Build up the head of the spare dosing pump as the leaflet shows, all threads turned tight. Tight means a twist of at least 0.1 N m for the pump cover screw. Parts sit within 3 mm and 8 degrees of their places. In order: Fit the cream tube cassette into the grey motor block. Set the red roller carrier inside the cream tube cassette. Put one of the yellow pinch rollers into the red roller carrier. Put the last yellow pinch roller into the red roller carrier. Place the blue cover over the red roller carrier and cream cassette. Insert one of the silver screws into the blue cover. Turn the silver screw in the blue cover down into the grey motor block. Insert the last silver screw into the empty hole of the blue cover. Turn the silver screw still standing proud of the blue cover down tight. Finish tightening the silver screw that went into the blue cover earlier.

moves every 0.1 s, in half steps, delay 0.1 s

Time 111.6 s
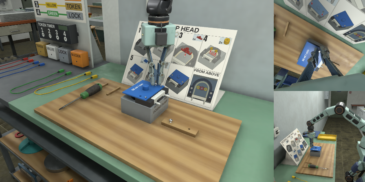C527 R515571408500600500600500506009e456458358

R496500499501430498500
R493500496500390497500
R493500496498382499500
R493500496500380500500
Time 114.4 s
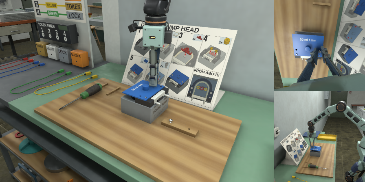C527 R513571406501600500515500599015e462455351

R502502491497392500500
R501502496500432500500
hold
R500502500500498500500
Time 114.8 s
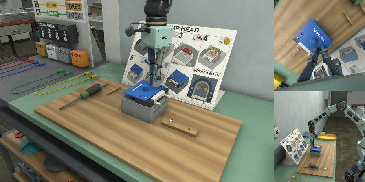C527 R513571405500600500454500589014e466454346

hold
R500502500500508500486
R500502503500550500500
R499502507500594500500e484502518
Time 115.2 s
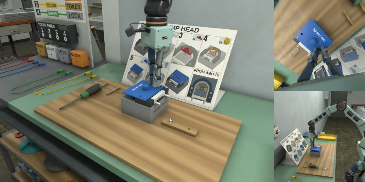C527 R513571405500600500460500592012e466454346

R501502508500612500500
R501502508502616501500
R503502508502616501500
R505502507501616498500
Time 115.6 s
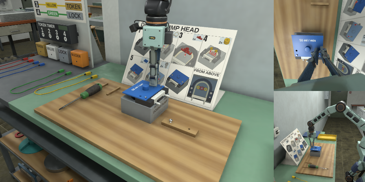C527 R513571406500600500541501591009e462455351

R506502505501618498500
R507502504500616500500
R507502504500618500500
R507502501501602498510
